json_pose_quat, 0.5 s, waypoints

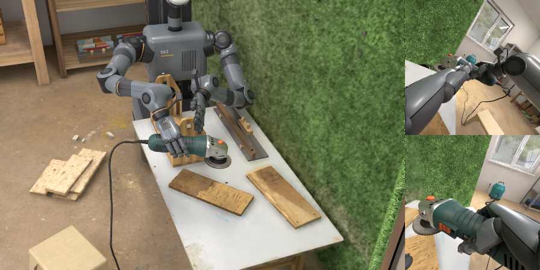R 797 -128 579, 12 35 -93, 99 -4 12, 39, tips 25 13 126, 26 77 125, 6 60 124, -14 59 121. L 613 -97 601, 26 -91 -32, -97 -25 -6, 27, tips 58 -103 74, 33 -142 96, 6 -150 106, -22 -144 97. Base. Camera 2218 -427 1711, -78 20 -59, 24 97 1
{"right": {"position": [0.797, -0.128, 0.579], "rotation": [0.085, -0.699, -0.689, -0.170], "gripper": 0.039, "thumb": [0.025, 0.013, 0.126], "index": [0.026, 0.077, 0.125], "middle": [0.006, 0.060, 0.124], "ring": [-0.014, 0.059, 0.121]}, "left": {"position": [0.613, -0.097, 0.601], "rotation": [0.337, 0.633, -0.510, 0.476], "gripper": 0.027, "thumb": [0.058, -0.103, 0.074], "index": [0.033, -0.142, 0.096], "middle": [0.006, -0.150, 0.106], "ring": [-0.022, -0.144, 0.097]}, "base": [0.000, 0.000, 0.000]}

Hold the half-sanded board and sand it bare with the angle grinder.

{"right": {"position": [0.767, -0.152, 0.543], "rotation": [0.092, -0.671, -0.716, -0.168], "gripper": 0.024, "thumb": [0.028, 0.037, 0.124], "index": [0.024, 0.053, 0.119], "middle": [0.006, 0.051, 0.120]}, "left": {"position": [0.617, -0.096, 0.597], "rotation": [0.329, 0.641, -0.516, 0.464], "thumb": [0.058, -0.104, 0.074], "index": [0.034, -0.143, 0.096], "middle": [0.006, -0.153, 0.102]}, "base": [0.000, 0.000, 0.001]}
